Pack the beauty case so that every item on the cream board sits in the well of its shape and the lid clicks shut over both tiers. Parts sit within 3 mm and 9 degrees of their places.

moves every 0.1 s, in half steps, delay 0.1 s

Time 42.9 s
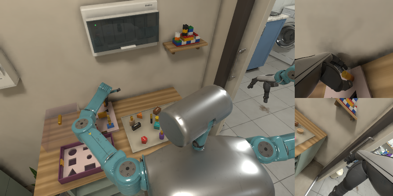C542 R639643413500600500482500598096t515488623i521606624m504606625e671643343 L420693459499600505563505422035t515478624i524428626m506428626e425647365

L503474499
L508450497
L539444487498504499500e495468491
L571452475498510499500
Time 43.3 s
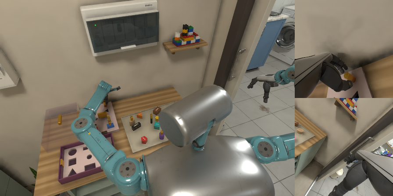C542 R639643413500600500482500598096t515488623i521606624m504606625e671643343 L421688459499600505563505422035t515478624i524428626m506428626e425645364

L592470467498512499500
L599488465498512499500
L603496465498512499500
L604498463497514501500
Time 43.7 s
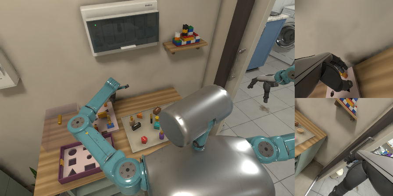C542 R639643413500600500482500598096t515488623i521606624m504606625e672642343 L439681452500600505557504418035t515478624i524428626m506428626e423641363

L604500463497514501500e512492512
L603502465496514498500e517490516
L601500464496512498500
L601500464498512499500
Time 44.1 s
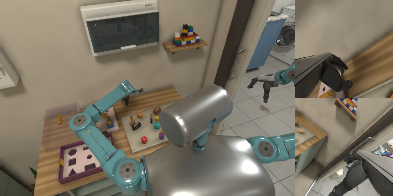C542 R639643413500600500482500598096t515488623i521606624m504606625e672642343 L461681444500600503548503413035t515478624i524428626m506428626e425640365

L601500464498512499500
L603502465498514499500
L604500463498514499500e543492532
L602500462497512501500e550490535
